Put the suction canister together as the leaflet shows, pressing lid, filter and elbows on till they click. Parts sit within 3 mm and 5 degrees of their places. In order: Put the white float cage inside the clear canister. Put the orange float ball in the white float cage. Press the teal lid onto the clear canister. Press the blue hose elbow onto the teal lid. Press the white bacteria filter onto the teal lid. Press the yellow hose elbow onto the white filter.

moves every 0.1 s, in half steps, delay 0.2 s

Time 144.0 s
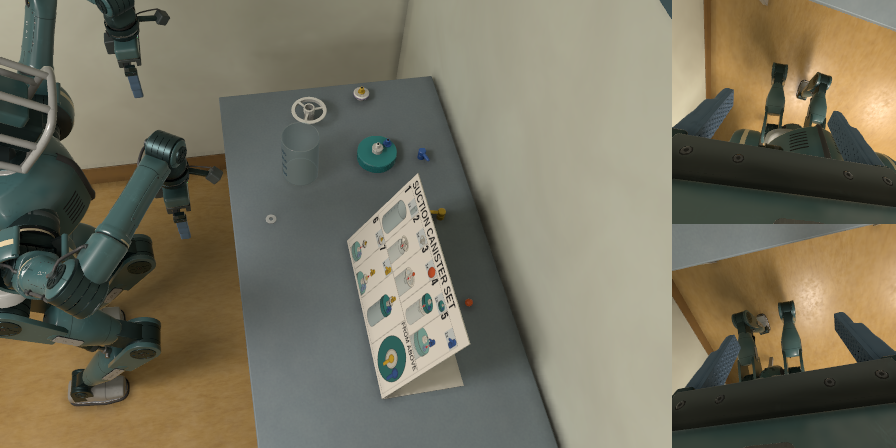C557 R430806449499600501520501402110e398765383 L397782526501600500520500402110e345752573

hold
R500496500 L500496500
R500484500e500484500 L500484500e500484500
R500470500e500468500 L500470500e500468500
R500458500e500458500 L500458500e500458500
R500450500e499456502 L500450500e501456498
R500448500e499456502 L500450500e501456498
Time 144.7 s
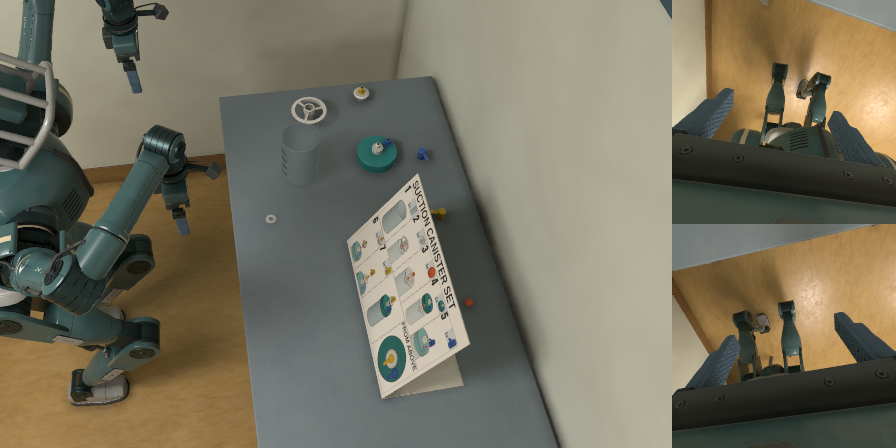C557 R430802449499600501520501402110e398761383 L397777526501600500520500402110e345749573

R500456500e500458500 L500456500e500458500
R500458500e500458500 L500458500e500458500
R500460500e500458500 L500458500e500458500
R500458500e500458500 L500458500e500458500
R500460500e500460500 L500460500e500460500
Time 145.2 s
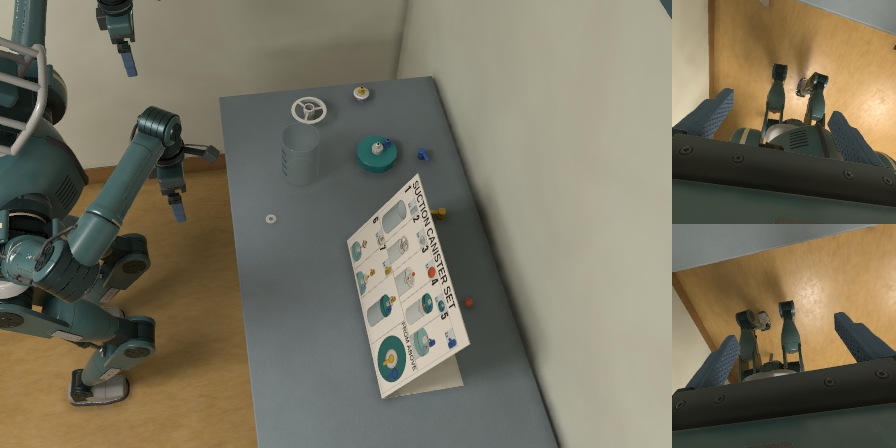C557 R430789449499600501520501402110e398749383 L398765526501600500520500402110e345737573

R500460500e500460500 L500460500e500460500
R500462500e500460500 L500462500e500460500
R500468500e501462498 L500468500e499462504
R500480500e501470496 L500480500e498470506
hold
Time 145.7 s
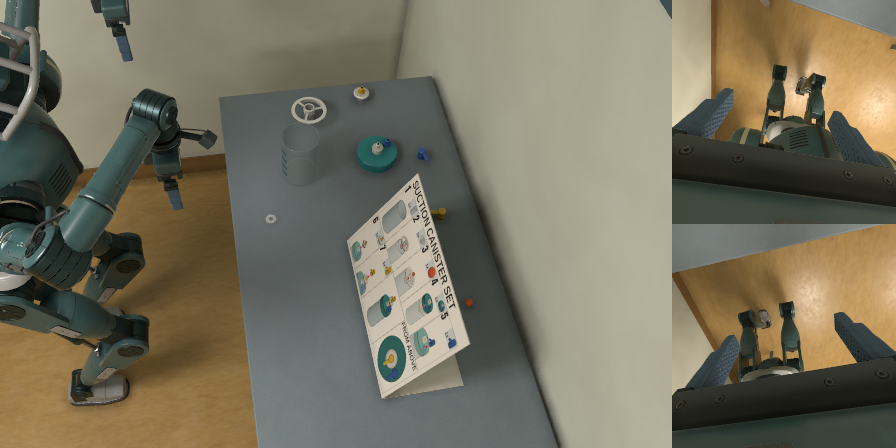C557 R430778449499600501520501402110e397738383 L397754526501600500520500402110e345726573

R500500500
hold
hold
hold
B502500497
L500500500 B509499486
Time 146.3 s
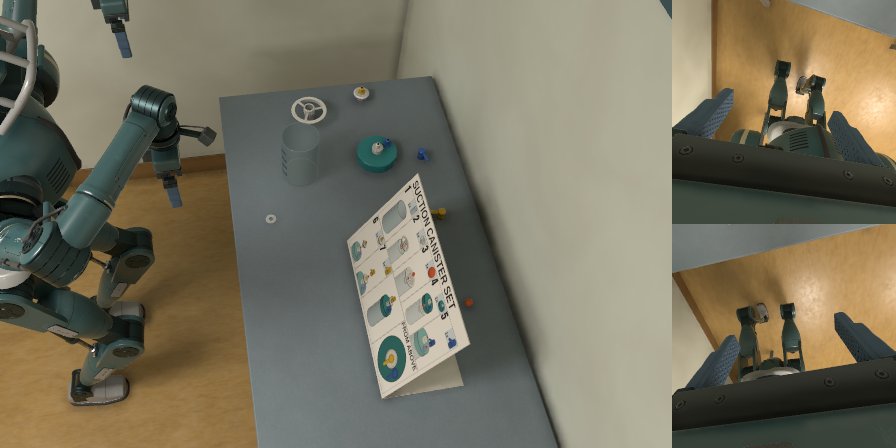C557 R430776449499600501520501402110e398735382 L398752526501600500520500402110e345722573

B520498470
B532497454
B540496442
B545494435
B547494431
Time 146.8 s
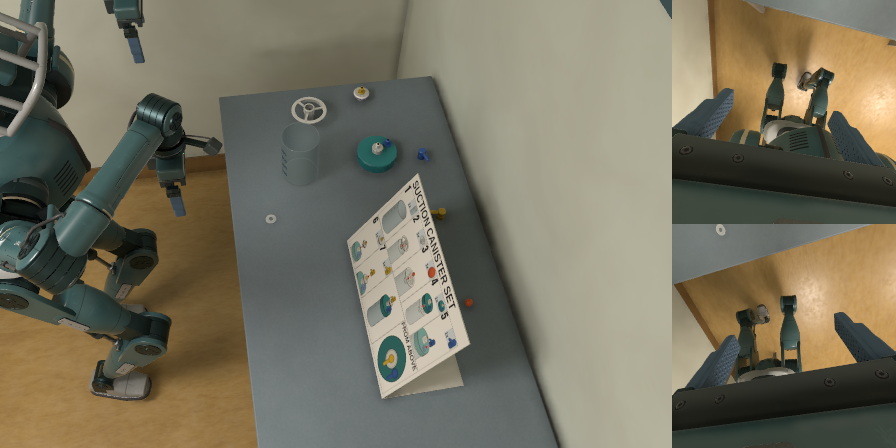C557 R435776442500600501512501401110e398734378 L409752521501600500512500401110e360722573

B546494432
B542495438
B535496448
B526497461
B515498477
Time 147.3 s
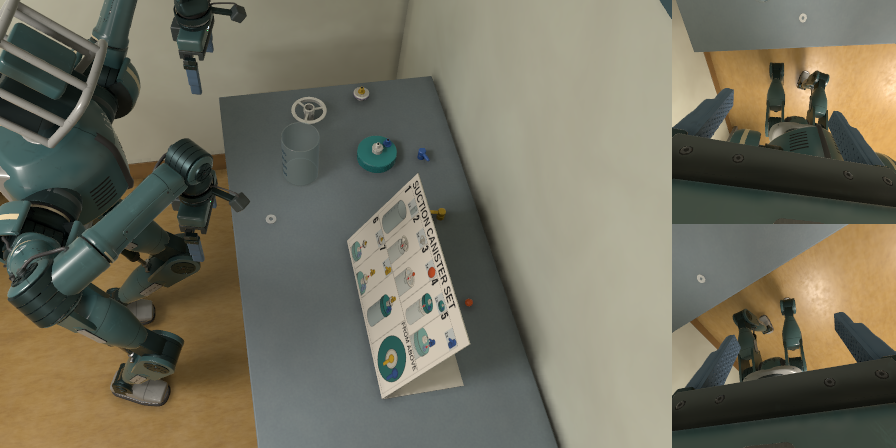C557 R449776417500600501488501401110e397735364 L444752500500600500487500401110e408722562

hold
hold
hold
hold
hold
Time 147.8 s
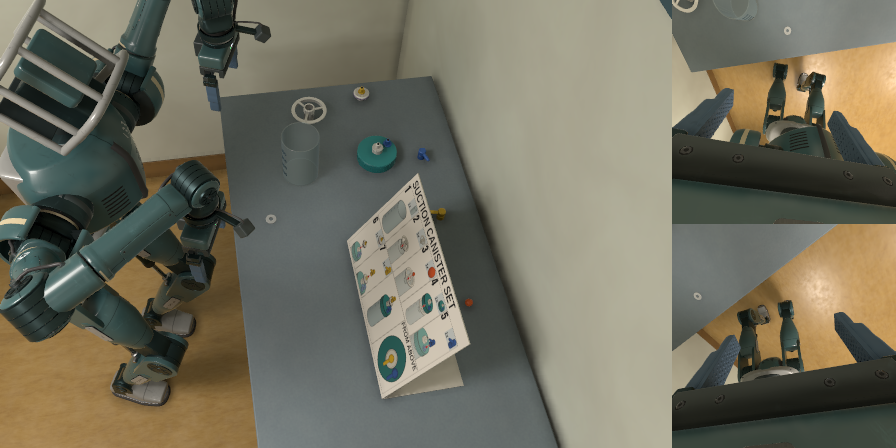C557 R452776408500600501480501402110e396735360 L452752492500600500479500402110e423722556

hold
hold
L510516515500498500460e514516516
L522536529500496500460e527532533
L537556545500494500460
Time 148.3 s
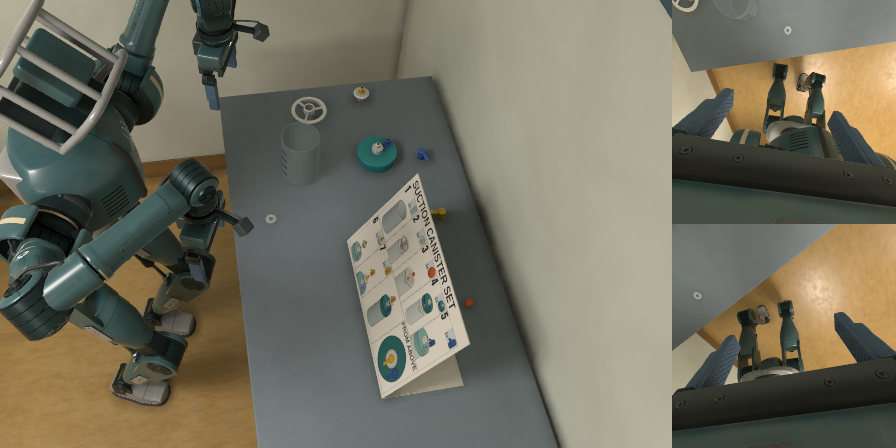C557 R451776408500600501480501402110e396734360 L452752492501600500480500402110e422722556

L544568557500492500460
L547572560500492500467
L547574562500492500500
L547574562500492500500e504544544
L545574562500490500500
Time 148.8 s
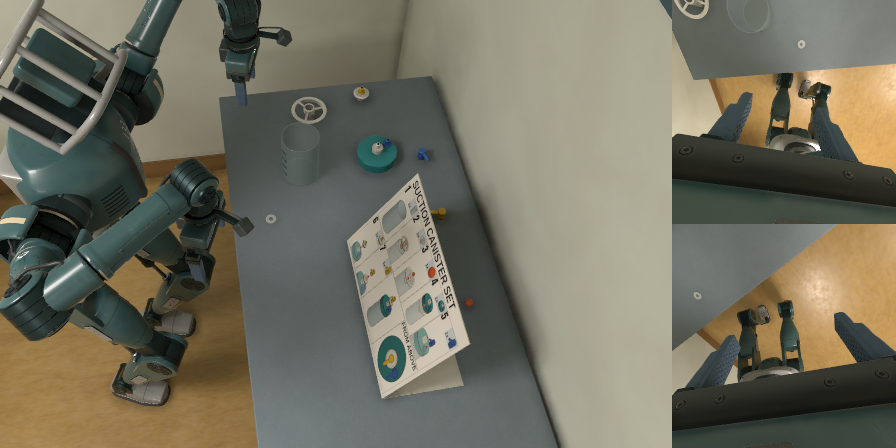C557 R452776408500600501480501402110e396734360 L462767504501600500485500401071e428733568

L545574560500490500500
L545576560502492500500
L545574562502492500500e509560535
L541574563500490500500
L541576565500490500500
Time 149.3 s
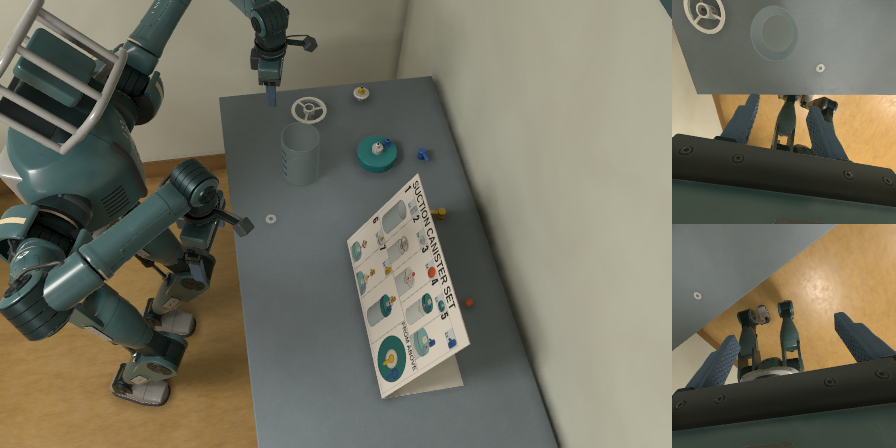C557 R452776408500600501480501402110e396734360 L476789522500600500494500400056e430746579

L539576565502492500500
L537576566502492500500
L535576564500492498500e495554523
L531578566500490498500e493560523
L527580567500490500500
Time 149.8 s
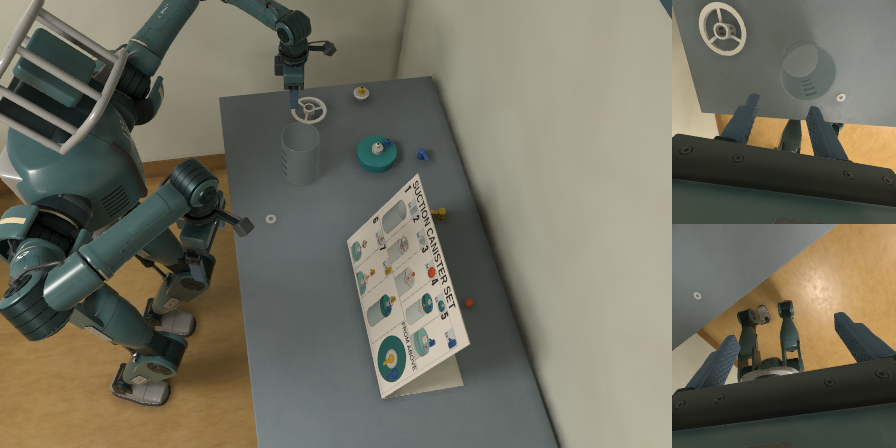C557 R452776408500600501480501402110e396734360 L486808538500600500502500400056e430760586

L521578568500492500500
L519578568500492500500e486542516
L515580569502490500500e486538514
L513580569502490500500
L511576565500492498500
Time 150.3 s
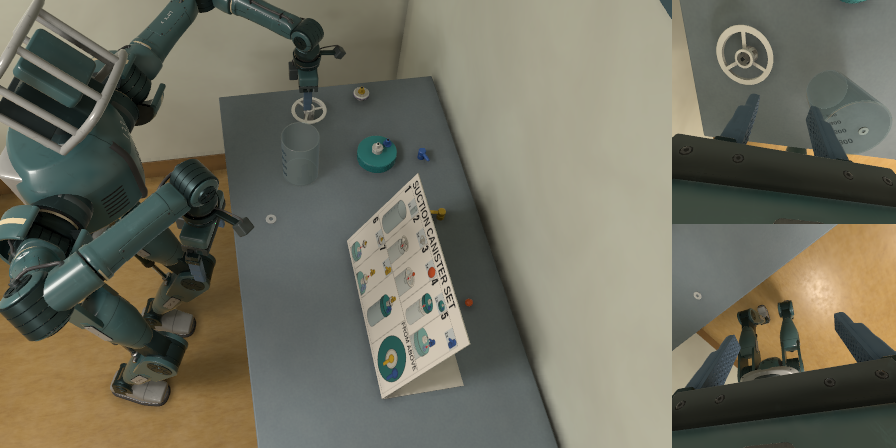C557 R452776408500600501480501402110e396735360 L494829556500600499511499401056e428774591

L508570559500494498500
L506552546500494500500
L504534530
L504516514
L501506504
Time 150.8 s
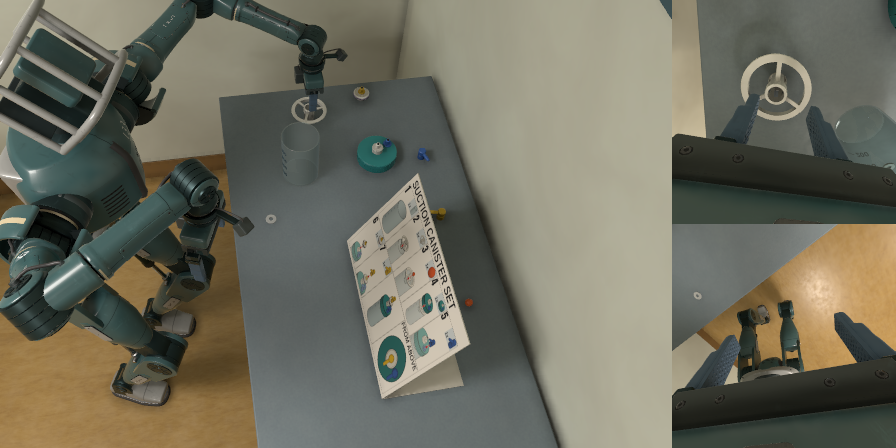C557 R452776408500600501480501402110e396735360 L497849573500600499519499402056e426780593

hold
hold
hold
L494520501502498498491
L488538504
L490542503
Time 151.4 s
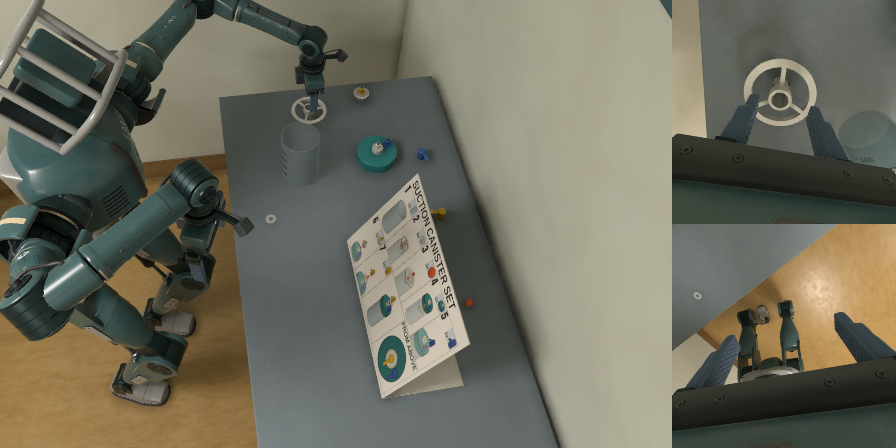C557 R452776408500600501480501402110e396735360 L497851574500600500519500402056e426780593

L496534503
L500520500
L500506500
hold
L500498500500500500477
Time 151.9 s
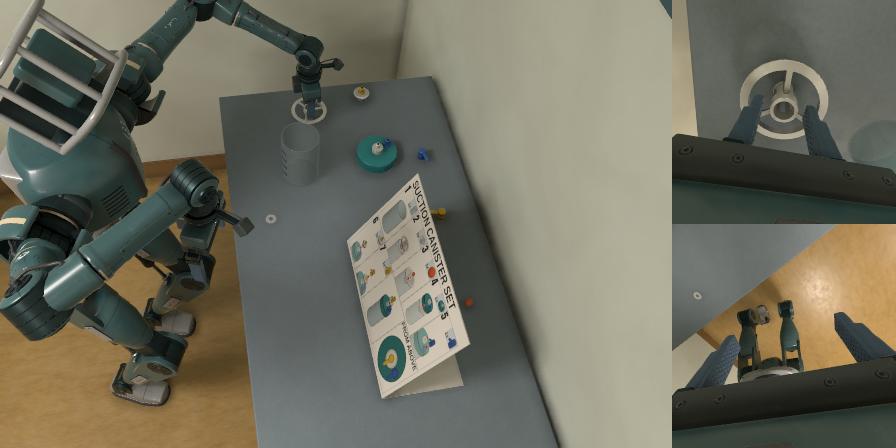C557 R452776408500600501480501402110e396735360 L495860575501600500519500402047e426782593

hold
hold
hold
hold
hold
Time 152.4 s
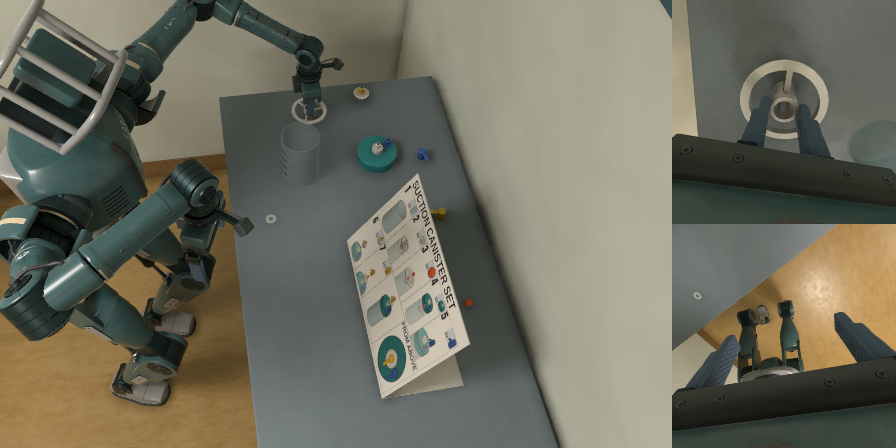C557 R452776408500600501480501402110e396735360 L496859575501600500519500402030e426782593

L500500500500500500492
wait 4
L500484500
L499466496500504500500
L501444480500516500500
L501430464500528502500
L503422449500538502500
L504422441500542500500
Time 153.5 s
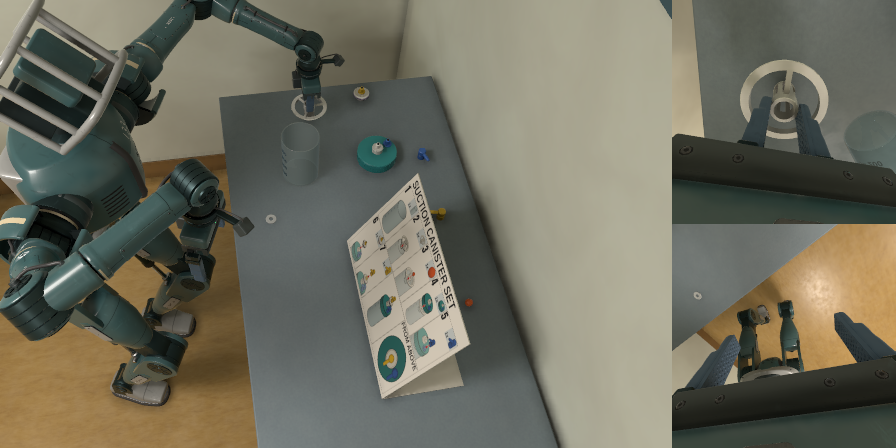C557 R452776408500600501480501402110e396735360 L495853573501600500514500401030e425781594

L503424437500542500500
L503426435498542502500
L503428433498544502500
L503432431500544500500e527464478
L504440425500542500500
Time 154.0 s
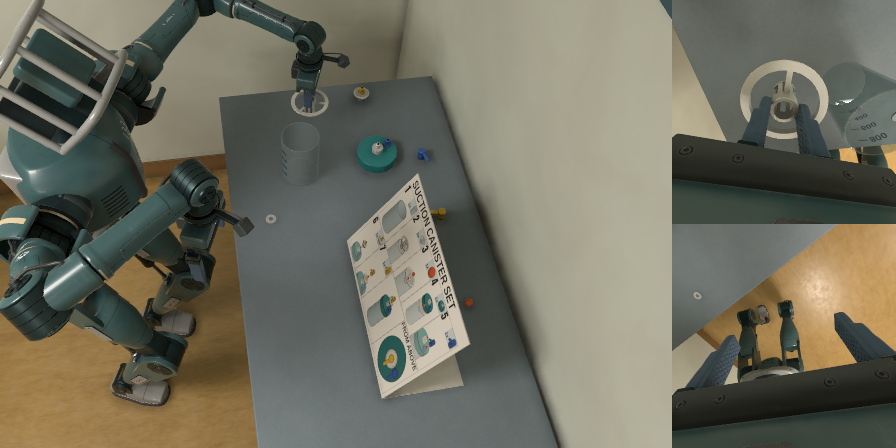C557 R452776408500600501480501402110e396735360 L496832557500600500477500403030e429776591

L503450419500542500500
L503472417498540502500
L504490423498536502500
L504504443498526500500
L501510464500516500500
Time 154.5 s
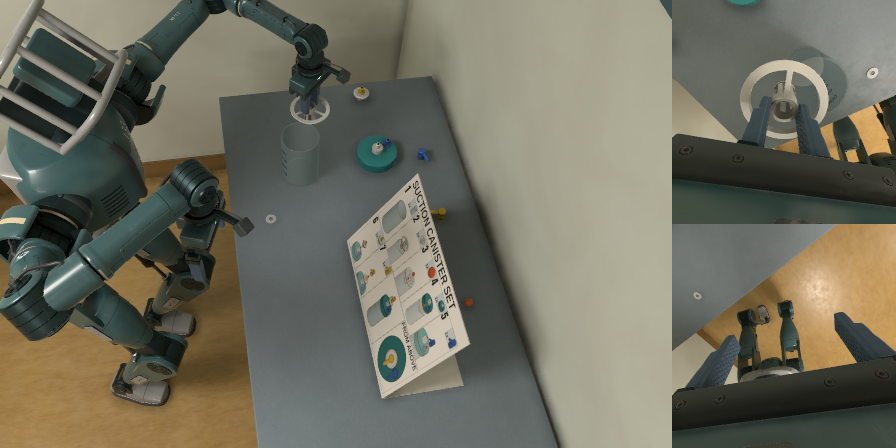C557 R452776408500600501480501402110e396734360 L496817537500600500441500420030e438768583

L500508482500508500500
hold
L502500498
hold
L500500500
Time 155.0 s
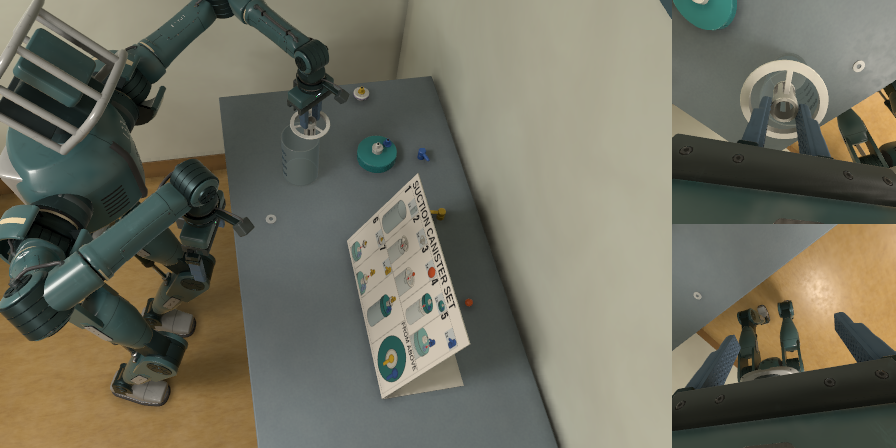C557 R452776408500600501480501402110e396734360 L496819528500600500430500429030e443767579

hold
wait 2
L484510502
L470520504
L468532504e480508519
L476540503498500500500
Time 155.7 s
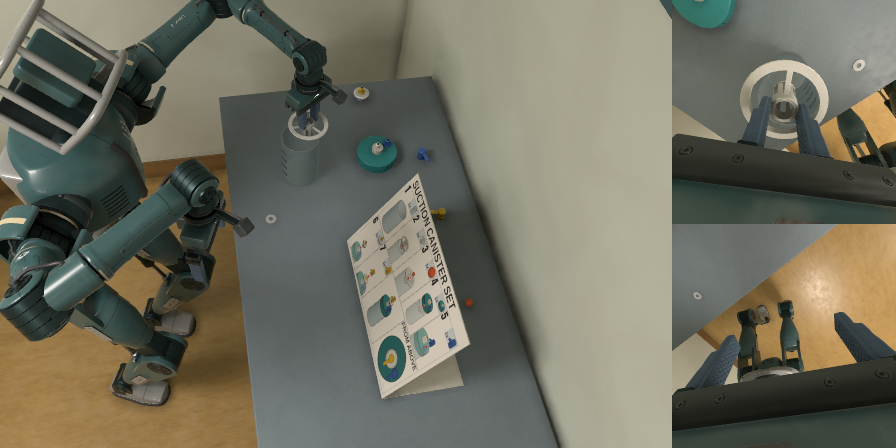C557 R452776408500600501480501402110e396734360 L495819528500600500430500429030e442768580

L488540502
L496536501500500500500
L500530500
L500526500
L500516500
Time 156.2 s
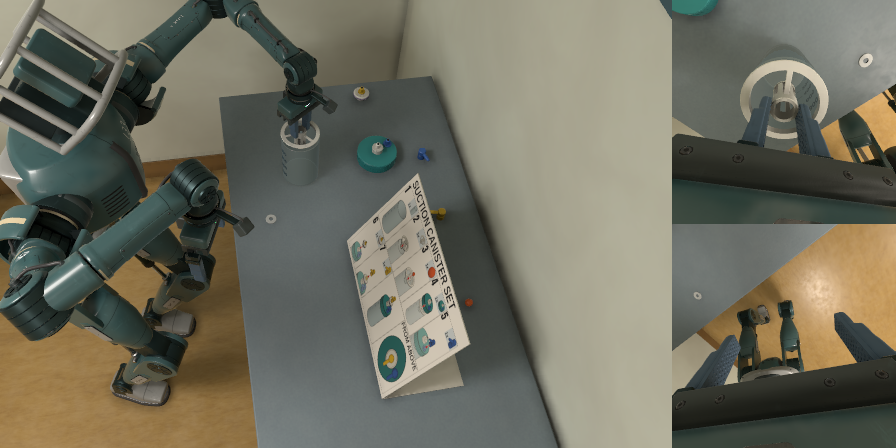C557 R452776408500600501480501402110e396735360 L490830528500600500430500429030e439771583

hold
L500502500
hold
L500502500498500500513
L500500500
hold
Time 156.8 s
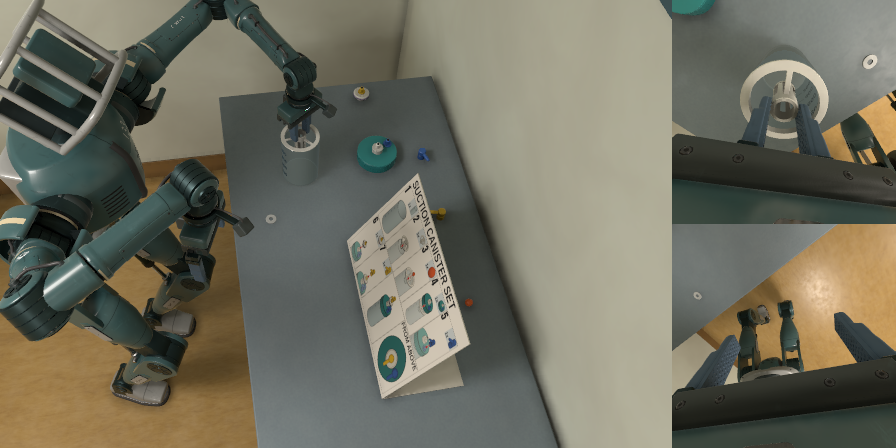C557 R451776408500600501480501402110e396735360 L490832528501600500430500429030e440772583

L502498500500500500500
hold
hold
hold
L500484500
L501466504500496500500
